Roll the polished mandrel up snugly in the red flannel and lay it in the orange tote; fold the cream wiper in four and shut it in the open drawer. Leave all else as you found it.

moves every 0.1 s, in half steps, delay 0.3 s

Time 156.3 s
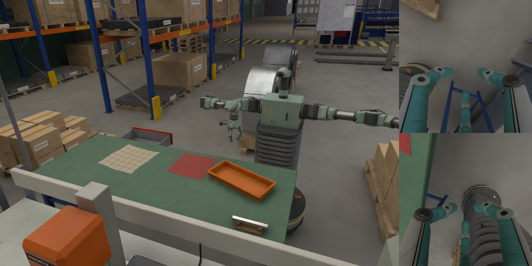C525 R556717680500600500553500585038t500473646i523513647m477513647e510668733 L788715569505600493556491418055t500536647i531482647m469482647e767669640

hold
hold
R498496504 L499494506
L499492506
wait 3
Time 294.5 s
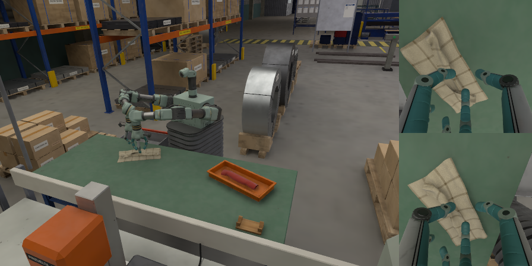C525 R381717685499600500579501562044t500470647i526515647m474515647e358653751 L393718654500600500511500401044t500530647i526485647m474485646e462653647

hold
L503498501500500500500
hold
hold
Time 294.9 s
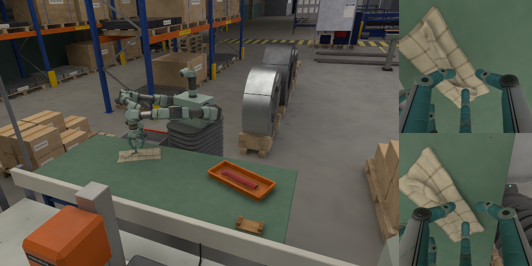C525 R387717688500600500583500556044t500470647i526515647m474515647e357654751 L389717655500600500507500400044t500530647i526485647m474485646e459654650

R496498498499492503500 L514498503497500499500
R490498495496484505500 L524498508496500500500
R481498493493474507500 L536496513491500501500
R474498493491468508500 L543498516490500499500
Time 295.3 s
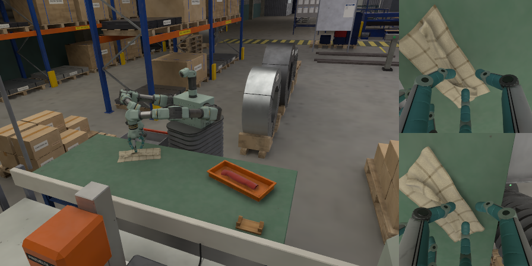C525 R387717688500600500583500556044t500470647i526515647m474515647e357654751 L389717655500600500507500400044t500530647i526485647m474485646e459653650

R470498493491462508500 L549498518488500500500
R466498491489460509500 L553500521487500499500
R465498489489460509500 L554500525486500500500
R466498488488460510500 L549504528486500500500
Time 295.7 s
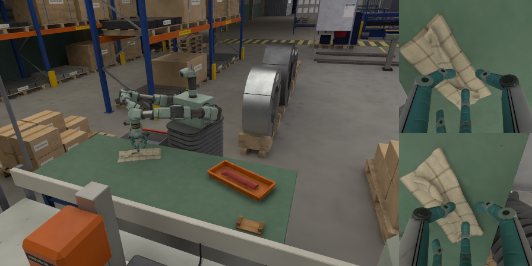C525 R382717686497600495572506569044t500470647i526515647m474515647e357654754 L394717657500600495507495400044t500530647i526485647m474485646e464650646

R468498490488460510500 L537508529486500500500
R469500491489460509500 L523512528485500498500
R475504490490464506500 L512516530485500498500
R484508486489468505500 L506516532483500499500
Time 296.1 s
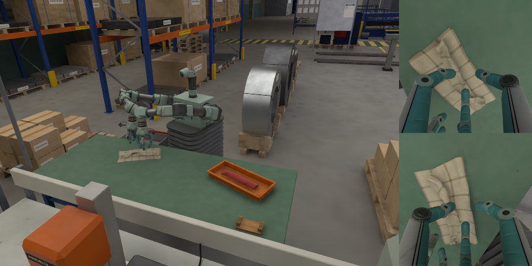C525 R376718684493599487552515584044t500470647i526515647m474515647e356654758 L403718661500599486507486401044t500530647i526485647m474485646e468646645

R494512483488470503500 L504518533483500499500
R500514481488472503500 L504518533483500499500
R502516480488472503500 L504518533485500498500
R502518480488472503500 L503518531486500500500
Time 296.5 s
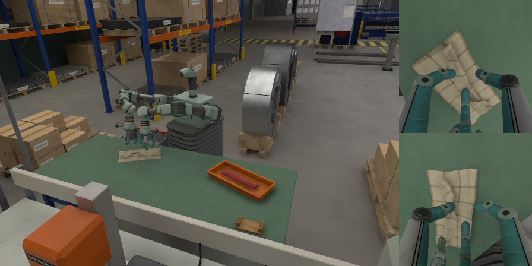C525 R371719681493597479532522592044t500470647i526515647m474515647e354657761 L405721667501597476506476403044t500530647i526485647m474485646e463645650

R500518481488472503500 L503518527486500500500
R500518481487472501500 L502518522486500500500
R501518483487474501500 L502518515
R503518482487474501500 L501520509493500500500
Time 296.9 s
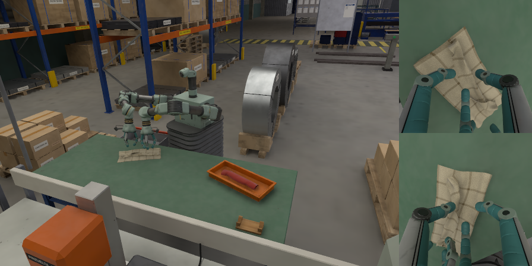C525 R371722677496595470514530594044t500470647i526515647m474515647e353661762 L405725672502594466506466406044t500530647i526485647m474485646e458646656

R504522483489480502500 L499524503
R503530486492486503500 L500524500
R504534491494494502500e498520497 L501520497
R505532492 L502514496498500501500
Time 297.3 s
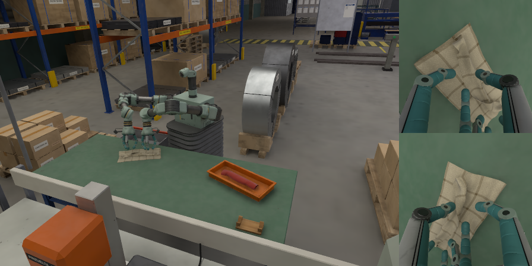C525 R371726674501593463498537593044t500470647i526515647m474515647e352666763 L405729674503592460506460408044t500530647i526485647m474485646e455647659

R505520485 L502508489
R506508475 L505502478
R505500466 L505498466
R507498462 L506496461
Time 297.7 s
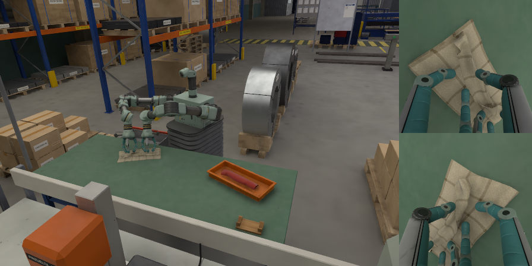C525 R371732672502591460494540591044t500470647i526515647m474515647e352669762 L404733674503591460506459409044t500530647i526485647m474485646e454650659

R506498461 L504496462
R504496462 L504498462
R504496462 L504498462
R504496462 L504498462
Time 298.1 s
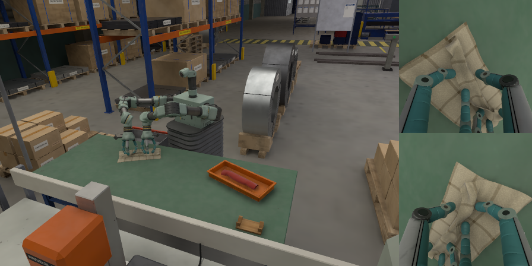C525 R371733666502591460494540591044t500470647i526515647m474515647e353670756 L405733668503591459506459409044t500530647i526485647m474485646e456650655

R506496461 L504496462
R505496459 L505496459
R505496459 L505498459
R505498459 L506498461
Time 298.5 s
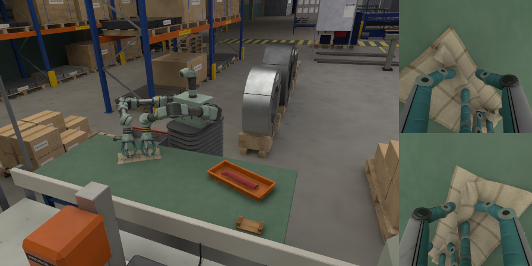C525 R372733659502592460494540591044t500470647i526515647m474515647e355670749 L405733661503591459506459409044t500530647i526485647m474485646e459650652

R504498462 L504498462
R504496462 L504494462
R505490459500500500500 L505488459503500501500
R504480462504500500500 L507480462507500500500
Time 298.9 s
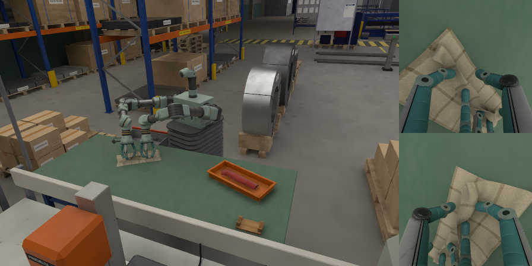C525 R372733651502592460494540591044t500470647i526515647m474515647e357670742 L405733654503591459506459409044t500530647i526485647m474485646e462650649

R504464476513500501500 L508462479514500500500
R502446499521500503500 L508448502522500501500
R501434523528500503500 L506434525527500502500
R501428539532500501500 L504432540530500502500
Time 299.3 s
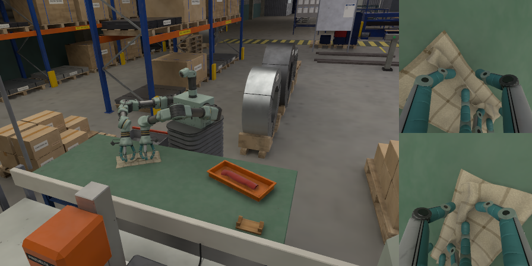C525 R372731644503592461494539592044t500470647i526515647m474515647e361668735 L406731647503592462506462408044t500530647i526485647m474485646e466649645

R502436541529500501500 L504438540528500503500
R501448535524500501500 L504450533523500502500
R501470521 L503470519514500500500
hold
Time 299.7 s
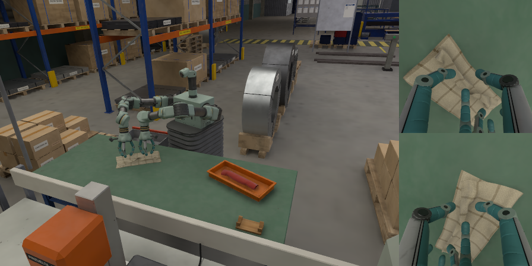C525 R372720648501597478494522597044t500470647i526515647m474515647e365657732 L407720651501597478506478403044t500530647i526485647m474485646e471645643

hold
R501498502
hold
L504498502
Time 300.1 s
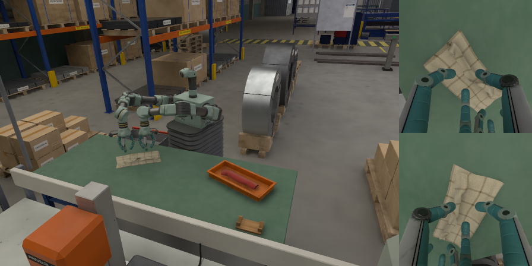C525 R372716652501599486494514599044t500470647i526515647m474515647e367654731 L407715655501599486507486401044t500530647i526485647m474485646e472644642

R508500505502508499500 L509502506500504500500
R511506507502518499500 L514508510502510499500
R519512512502530496500 L520514513502514496500
R523516514502538496500 L523518518504518495500
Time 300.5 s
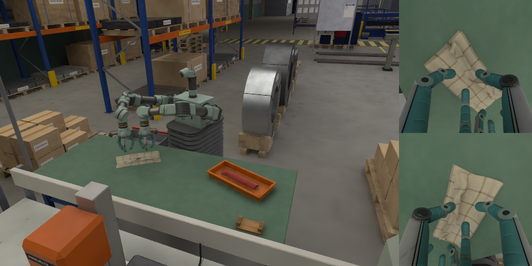C525 R372716652501599486495514599044t500470647i526515647m474515647e367654731 L407716655501599486506486401044t500530647i526485647m474485646e472644642

R524518516501542494500 L528520522504522495500
R527518516501544494500 L530524526506524494500
R527518516503546493500 L533524526506526494500
R528518515503546493500 L534526528505526492500
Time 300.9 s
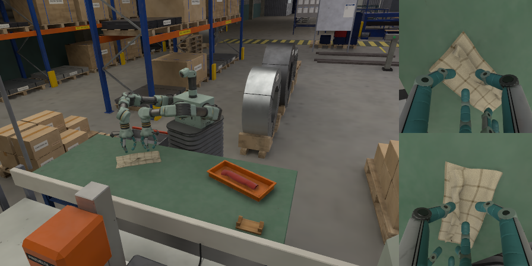C525 R375719654500599487516512598044t500470647i526515647m474515647e366655732 L410719658502599488495488401044t500530647i526485647m474485646e473646641

R527518516503546493500 L533524526506526494500
R527518516501546494500 L529524524506522494500
R525518517503546493500 L524520520504520495500
R525518517503546493500 L520520516502516496500
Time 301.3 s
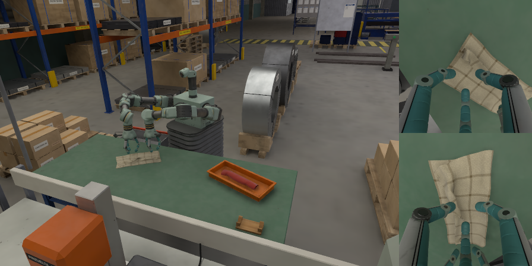C525 R380723657501599488544510589044t500470647i526515647m474515647e365657733 L416724663505599491479492403044t500530647i526485647m474485646e474648639

R523518514504542495500 L514522510501512497500
R520518513502534496500 L511526507
R515526509501524497500 L508528505502502499500
R510534505501514497500 L504528502
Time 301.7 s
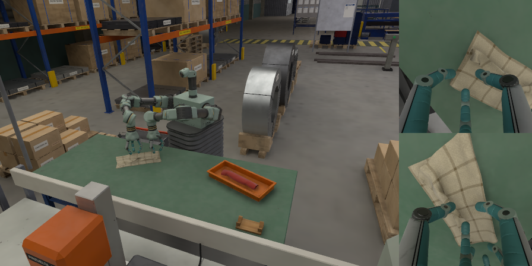C525 R384726660502599490568506573044t500470647i526515647m474515647e364660733 L419728666506599492468494405044t500530647i526485647m474485646e475650638

R507538503 L503524501
R503534501500502500500t500497500i502502500m498501500 L503518501t500503500i502499500m497499500
R503522498501500502500 L504510500
R503508498t500497500i503502500m497502500 L505502497501500502500t500504500i503498500m496498500
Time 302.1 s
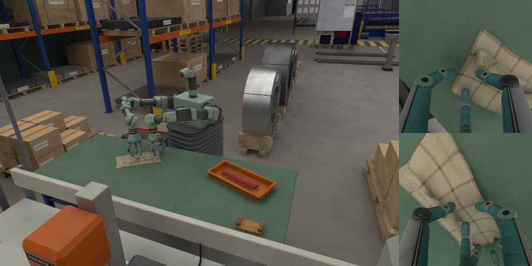C525 R385732661502600490576505565044t500470647i526515647m474515647e363664733 L420734667507600493467495406044t500530647i526485647m474485646e474654637

R504500495t500497500i504502501m497502500 L507500496t500503500i503498500m495497501
R503500493503500501500t500497500i505503501m497502500 L507500493501500502500t500503500i504498500m494496501
R503500493t500496500i507504501m496502500 L506500494501500502500t500504500i504498500m492496501
R503502493i507504501 L507500496m492496501
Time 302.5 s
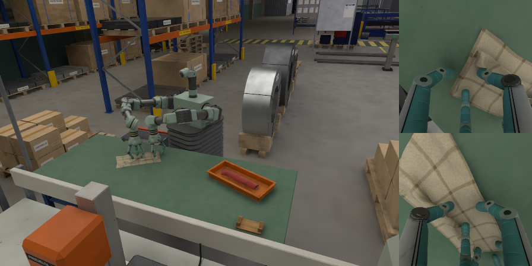C525 R386735660501600491576505565050t500466647i528516646m471517647e363665732 L421735666506600493467496406050t500534647i529483647m472484646e474655636

R503500493t500495500i509505501m496502500 L507500496501500502500t500505500i504497500m490495501
R503500493t500497500i508505500 L507500496m491496501
R503502493503500501500t500495500i510506500m495502500 L507500496t500505500i505497500m489495501
R504502495 L507500496502500499500m490495501
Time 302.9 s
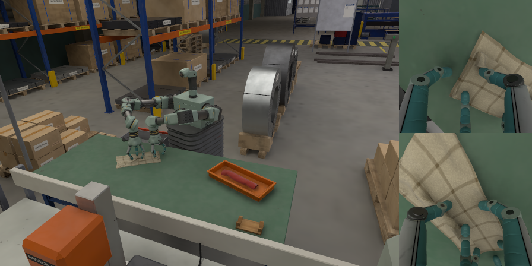C525 R386735659501600492576504565060t500462647i533519646m467519647e365665730 L421735665505600494467496406060t500538647i533481647m467481646e476655635

R504500495t500495500i510506500m495503500 L507502496t500505500i505498500m489494501
R502500496t500496500 L507502496t500504500i504498500m491495500
R501500494t500495500i509506500m495503499 L507502496500500500500t500507500i505497500m490494500
R501500494500500500500t500496500 L507502496m491495500
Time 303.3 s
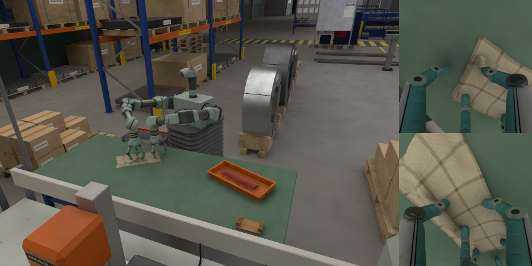C525 R386735657501600494576503565072t500457647i540523646m463521647e366665728 L422735664504600495467497406072t500543647i537478647m460477646e478655634

R501500494t500495500i507504501m495503500 L507502496500500500500t500505500i504497500m491495500
R502500496t500495500i506504500m496503500 L508502497t500505500i504497500m492496500
R502500496t500495500i506504500m495503500 L508500497500500500500t500505500i504498500m493496500
R504502495500500500500t500495500i506503500m494503500 L508500497t500507500i505498500m493496500
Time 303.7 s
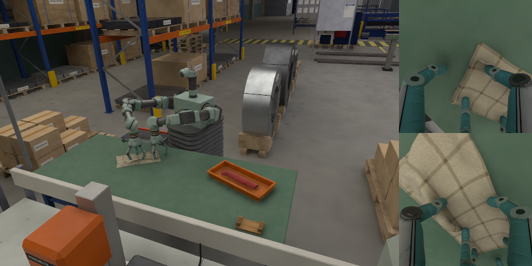C525 R386735656501600494576503565084t500452647i547528646m458524646e367665727 L423735663504600496467497406086t500549647i542476647m452473646e479655633

R503502493t500495500i506503500m493503500 L507500496t500506500i504498500
R503500493t500495500i506503500m494503500 L507500496t500506500i505497500m495497500
R502500496501500502500t500496500i505503500 L507500496500500500500t500503500
R502500496t500495500i505503500m497502500 L507500496t500503500i505497500m496497500
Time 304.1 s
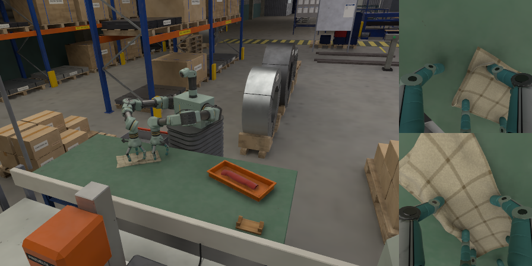C525 R387735655501600495576503565097t500446647i552530646m452528647e368665725 L424735662503600496467498406099t500557647i547473647m446469646e481655632

R502500496t500496500m497502500 L507500496m498498500
R501500494t500496500i504502500m496502500 L507500496t500504500i505497500m498498500
R501500494t500496500i504501501m496502500 L505500497
R501498494i502501501 L505498497m500500501
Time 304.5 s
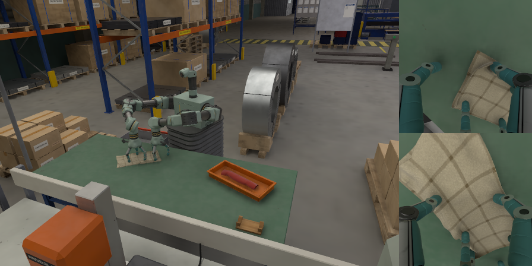C525 R387735654500600495576503565108t500440647i557533646m448530647e369665724 L425735661503600497467498406109t500561647i552470647m442466646e482655631

R502496496500498500500i501499501m499501500 L505496497m502501501
R502492499i499498501 L504490500m503502501
R501474502i497498500 L503474501500500500500m504502501
R499452506t500505500i495497501m506497501 L499454498t500496500i497502500m504502501
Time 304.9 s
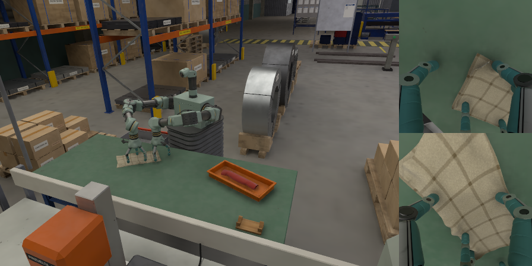C525 R387735652500600496576502565116t500436647i561535646m445532647e370665722 L426735660503600497467498406115t500563647i555468647m440465646e483655631

R490430518503500501500t500515500i482490501m518489500 L489432486502494503500t500489500i491505500m510506500
R480420532506500501500t500526498i469483499m532482496 L481422474503486505500t500490500i490505500m510506500
R476428537507500500500t500497500i501501499m499500499 L476426470505484504500t500493500i490506500m509505500
R478442533507500500500t500496500i503502499m496502500 L478442473505486504500t500496500i490506500m510506500
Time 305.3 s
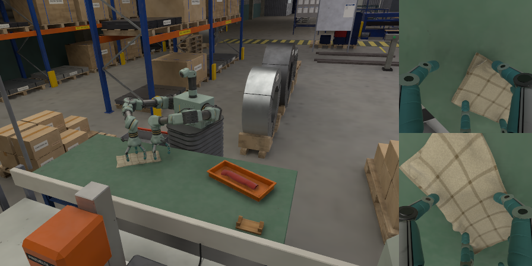C525 R386728653500600496575502566103t500442647i554531648m450529647e370660724 L425728659503600497468498405106t500559647i552470647m445468647e484651631

R485466521t500496500i502501499m498501501 L487464482t500497500i490506500m510506500
R494482509t500506500i491495499m510494500 L495484492501496502500t500495500i490506500m510506500
Rt500510500 Lt500493500i490506500m510506500
Rt500512500i490494500m511494500 Lt500489500i489506500m511506500
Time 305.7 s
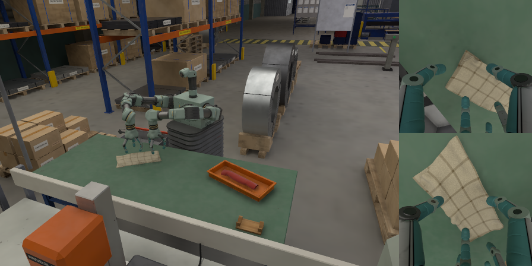C525 R382718659500600500575500566087t500447647i546526647m458524647e369653728 L421718654500600500476500403082t500551647i540477647m457476647e487647632

Rt500512500i489494500m505497500 Lt500488500i495503500m511506500
Rt500512500i489494500m505497500 Lt500488500i495503500m505503500
Rt500506499i493496498m508495498 Li499501500
Rt500516495i481489492m522487491 Lt500493498i488507497m510506497
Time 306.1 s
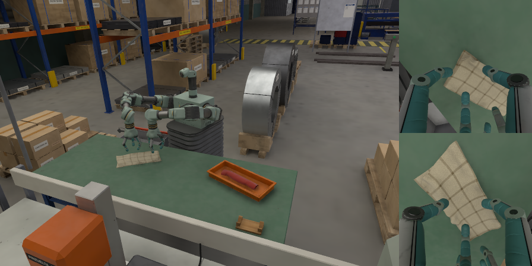C525 R382717659500600500576500566059t500460647i534519647m471517647e369653728 L421717654500600500477500403057t500541647i529483647m469482647e487647632

Rt500503499i497498499m502499499 L502498503t500497500i498501500m502501500
Rt500510497i489493496m509495496 Lt500493498i492505497m508505497
Rt500496502i507504504m489506504 Lt500499501i504498501m497498501
Rt500497502 L501498502
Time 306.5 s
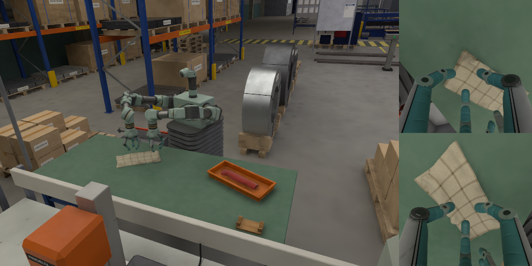C525 R382717659500600500576500566028t500474644i519511643m485509642e369653728 L421717654500600500477500403040t500531646i522487646m477487646e487647632

hold
hold
R500498512 L491498489500492500500
R499498522 L478498476500482500500
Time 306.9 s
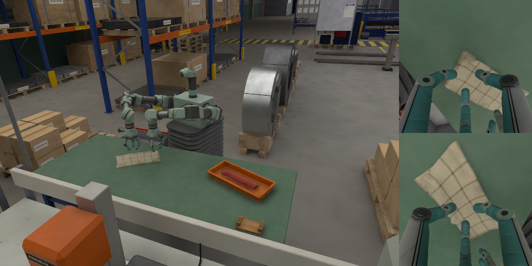C525 R382717659500600500576500566041t500470646i525514646m475514646e369653728 L421717654500600500477500403043t500530647i525486647m474485646e487647632

R498498530 L461498461500472500500
R496498535500498500500 L445498454500466500500
R497500540 L426500457500462500500
R498500542500498500500 L409502468500462500500
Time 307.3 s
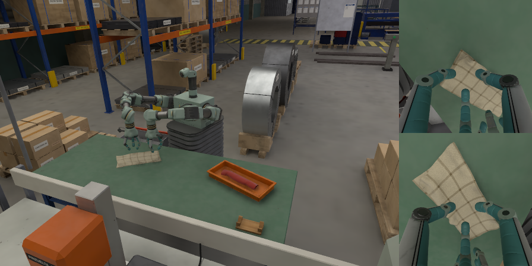C525 R382717662500600500576500566043t500470647i526515646m474515646e368653731 L417717650500600500486500401044t500530647i526485647m474485647e484648633

R503502538500498500500 L403502481498464501500
R509502532500498500500 L408502489498470501500
R513502525500496500500 L425502493498476501500
R514500519 L443500496498482501500
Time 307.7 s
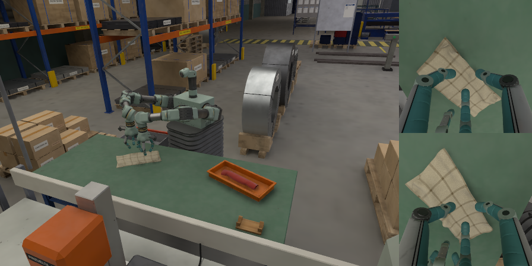C525 R381718668500600500575500567043t500470647i526515646m474515646e364652737 L402718643501600501509501400044t500530647i526485647m474485647e472651639

R512498511 L468500499
hold
L502498499499498503500
hold
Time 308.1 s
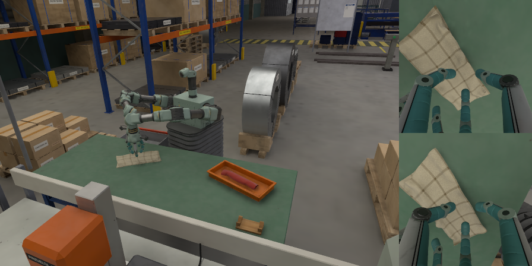C525 R383718672500600500573500568043t500470647i526515646m474515646e363652739 L390719642501600500521500402044t500530647i526485647m474485647e460655648

R503498501
R503502501 L504498502500500500500t500499500i499500500
R504518502500498500500 Lt500496499i495503499m505503499
R504536502 L506500501t500498500i499501500m502501500
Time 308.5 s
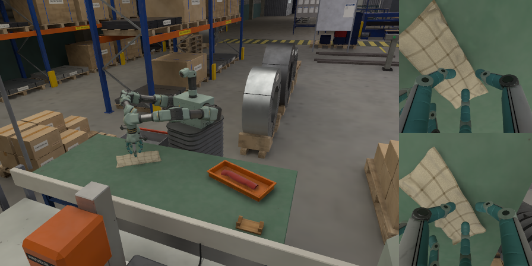C525 R383718672500600500573500568043t500470647i526515646m474515646e363652739 L389719642500600500522500403044t500530647i526485647m474485647e460655648

R507552503500496500500 Lt500496499i495503499m505503499
R507558503500496500500 L504502500t500501500i501499500m499500500
R507556503 L504502500t500501500
R504548502 L506502501
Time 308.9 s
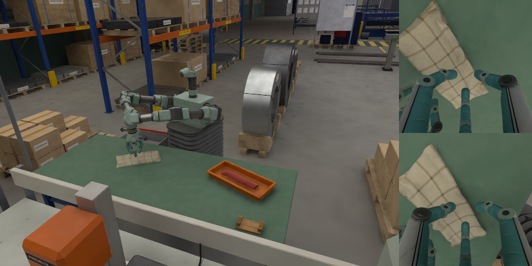C525 R383724673500600500573500569043t500470647i526515646m474515646e362656739 L389719642500600500522500402038t500527646i523487646m477486646e460655648

R504538502 L506502501
R504530502t500504500i497498500m503499500 L506502501500498500500
R504516500t500505500i496498500m504498500 L506504501
R503506498t500505500i496498500 L507504503
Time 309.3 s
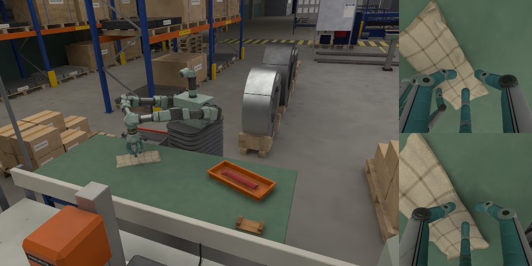C525 R383734673500600500572500570043t500470647i526515646m474515646e361662738 L390720642500600500522500402040t500528646i524486646m476486646e460656648

R503502498t500505500i496498500m503498500 L507504503
R503502498t500504500i496498500m503498500 L506502501
R503502498t500504500i496498500 L504504500
R503502498t500504501i496498500m503498501 L504504500
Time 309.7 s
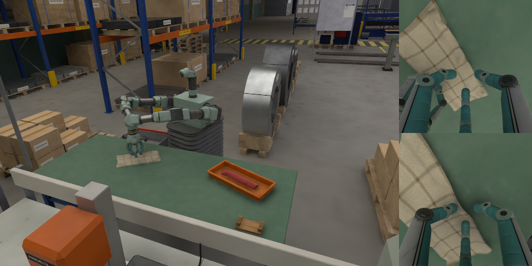C525 R384736672500600500572500570034t500476646i522512647m478513646e361663738 L390721642500600500523500403040t500528646i524486646m475486646e460656647

R503502498t500504501i496497500m503498501 L504504502
R505502497t500504500i496497500 L504502502500498500500
Rt500505500i496497500m504497500 L504502502
Rt500505500i495498500m504497500 L506502501
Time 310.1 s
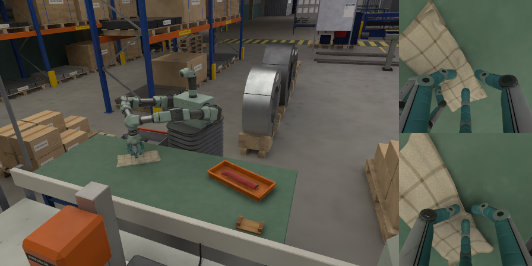C525 R384736672500600500572500570025t500481647i517510647m481512647e361663737 L390722642500600500523500403040t500528646i524486646m475486646e461657647

R503502498t500505500i495498500m504497500 L506504501
Rt500505500i495498500m504497500
R503504498t500505500i495497500m504496500 L504502502
R504504500t500505500i495497500m504496500 L504502502
